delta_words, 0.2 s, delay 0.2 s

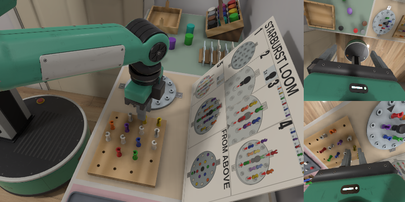R -2 440 370, 1 100 0, 42 -1 91, 22. L -45 183 738, 0 100 0, -22 0 -98, 110. Camera 1302, 3 73 68, 100 -4 0

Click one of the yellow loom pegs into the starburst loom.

R down 5 away 1
